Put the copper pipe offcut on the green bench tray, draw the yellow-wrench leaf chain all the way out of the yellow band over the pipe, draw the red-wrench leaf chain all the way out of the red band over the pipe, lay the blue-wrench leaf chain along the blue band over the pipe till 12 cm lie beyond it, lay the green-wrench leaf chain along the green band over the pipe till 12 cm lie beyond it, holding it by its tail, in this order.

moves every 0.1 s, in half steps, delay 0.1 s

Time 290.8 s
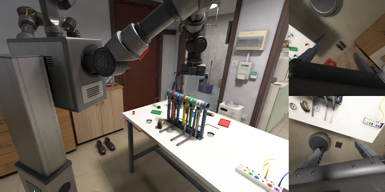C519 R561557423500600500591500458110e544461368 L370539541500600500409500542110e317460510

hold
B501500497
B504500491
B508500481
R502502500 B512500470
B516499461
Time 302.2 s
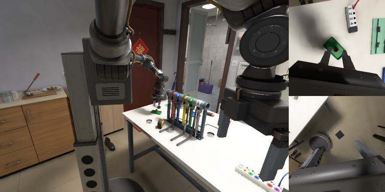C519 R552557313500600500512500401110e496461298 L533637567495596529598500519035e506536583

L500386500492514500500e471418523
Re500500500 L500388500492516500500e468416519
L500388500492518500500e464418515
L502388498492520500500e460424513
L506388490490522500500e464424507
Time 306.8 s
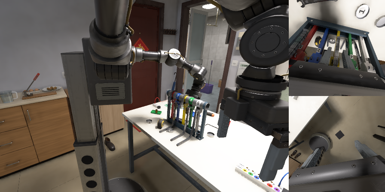C519 R552557313500600500512500401110e496461298 L587615502459587472557500418034e554523518

hold
hold
hold
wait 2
L504482504502500498500
L508462508506500494500
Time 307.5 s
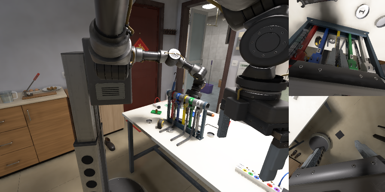C519 R552557313500600500512500401110e496461298 L587615502459587472557500418010e554523518

L514432512510500488500
L514410512512500484500
L510392508512500484500
L500388502512500484500
L484392488512500484500
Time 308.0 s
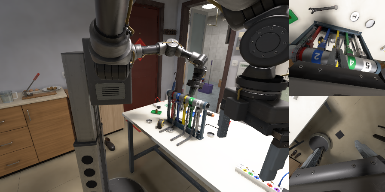C519 R552557313500600500512500401110e496461298 L590594504471593480557500418010e551506527

L465398477512500484500
L445420463514500482500
L431442452514500482500
L419478442514500482500
L414506438512500484500
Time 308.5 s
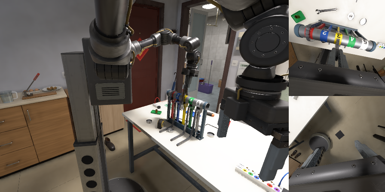C519 R552557313500600500512500401110e496461298 L577573495488599491557500418010e542487540

L419536442508500490500
L425558444
L435580454500500500500
L447592463502500498500
L463600475508500490500
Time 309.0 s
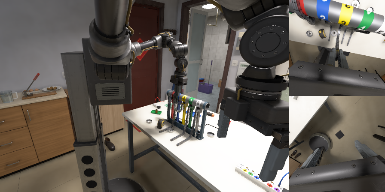C519 R552557312500600500512500401110e496461298 L557587482496600497557500418010e544492539

L476606483514500480500
L488608492519500474500e536570425
L500606500521500469500e532570417
L510606508521500469500
L514608512521500469500
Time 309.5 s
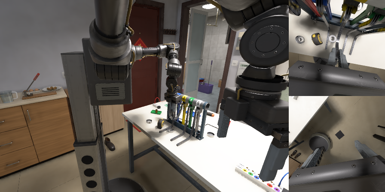C519 R552557312500600500512500401110e496461298 L554615479516598511557500418010e553511523

L520610518519500472500
L524604519517500474500
L522588519515500478500
L518564516514502484500
L514544512510500488500e493540472
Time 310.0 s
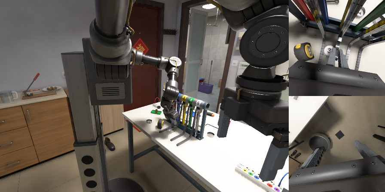C519 R552557313500600500512500401110e496461298 L559641483537589526557500418010e554536506

L510528508506500492500e496524482
L504514504e498510492
hold
hold
hold
L500498500500500500525
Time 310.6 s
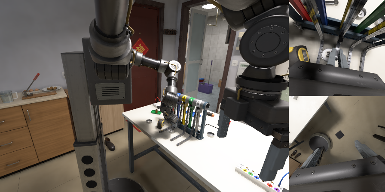C519 R552557313500600500512500401110e496461298 L561646484541586529557500418010e552542502

hold
L500500500
hold
hold
hold
hold
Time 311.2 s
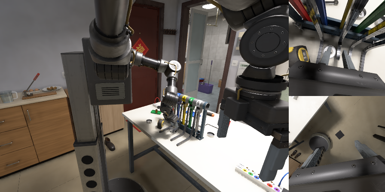C519 R552557313500600500512500401110e496461298 L561646484541586529557500418035e552542502

hold
L494480496496500504500
L488456492494500508500
L482430488490500512500
L478414487486500518500
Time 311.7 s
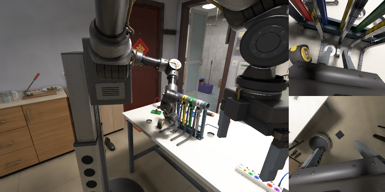C519 R552557312500600500512500401110e496461298 L560642483539588527557500418035e553539504

L480400490485500522500
Re500502500 L482394496483500526500e498396576
L486394506481500528500e484398592
L490394514481500528500e472404603
L497396524481500526500e462412599
